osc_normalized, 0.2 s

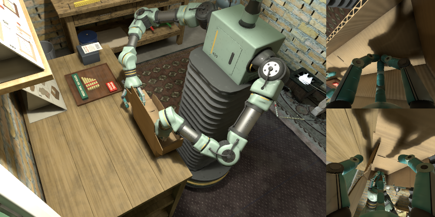R 452 -169 864, 10 63 -77, -96 26 9, 90, tips 0 -53 146, 46 26 146, -45 26 147. L 431 39 830, -2 -26 -97, 4 97 -26, 5, tips 0 10 147, 10 -5 147, -9 -5 147. Base. Camera 791 547 1860, -36 -49 -79, -86 50 7

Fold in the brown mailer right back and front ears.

[-0.004, -0.004, 0.002, 0.000, 0.000, 0.000, -0.29, 0.000, 0.000, 0.000, 0.000, 0.000, 0.000, 0.000, 0.000, 0.000, -0.007, -0.002, -0.060, 0.000, 0.000, 0.000, 1.00, 0.000, -0.019, 0.000, -0.015, 0.005, 0.000, 0.013, 0.011, 0.005, 0.000, 0.000, 0.000]
